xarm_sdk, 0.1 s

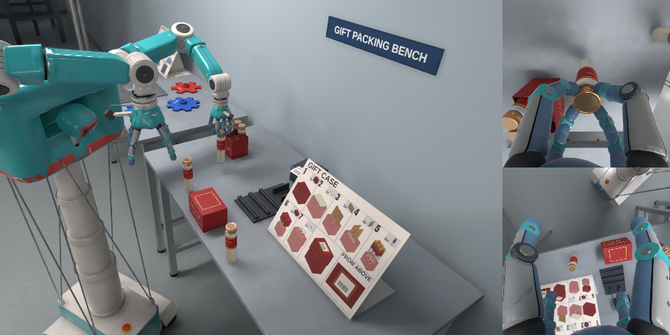R 469 -37 416, 0 0 -100, 0 100 0, 126, tips 0 -73 123, 72 0 123, 0 72 123, -72 0 123. L 350 484 195, 1 0 -100, 25 -97 0, 29, tips 0 22 123, 21 0 123, 0 -21 123, -22 0 123. Base. Camera 1082 -638 916, -38 74 -56, 88 48 4
right.set_servo_cartesian([468.6, -36.7, 416.3, -180.0, -0.1, 180.0])
right.set_gripper_position(850)
right.move_thumb(0.0, -72.6, 123.2)
right.move_index(72.4, 0.0, 123.3)
right.move_middle(0.0, 72.4, 123.3)
right.move_ring(-72.4, 0.0, 123.3)
left.set_servo_cartesian([349.8, 484.5, 195.3, 179.8, -0.4, 14.5])
left.set_gripper_position(198)
left.move_thumb(0.0, 22.0, 122.8)
left.move_index(21.0, 0.0, 123.4)
left.move_middle(0.0, -20.8, 123.2)
left.move_ring(-21.7, 0.0, 122.9)
base.move(0.0, 0.0, 0.0)

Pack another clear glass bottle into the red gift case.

right.set_servo_cartesian([468.4, -36.8, 416.4, -180.0, 0.0, 180.0])
right.move_thumb(0.0, -72.5, 123.2)
right.move_middle(0.0, 72.3, 123.3)
left.set_servo_cartesian([348.3, 496.3, 244.0, 179.7, -0.3, 14.6])
left.set_gripper_position(99)
left.move_thumb(0.0, 11.0, 117.8)
left.move_index(4.0, 0.0, 115.4)
left.move_middle(0.0, -4.8, 115.2)
left.move_ring(-6.7, 0.0, 116.0)
base.move(-0.3, 0.0, 0.0)
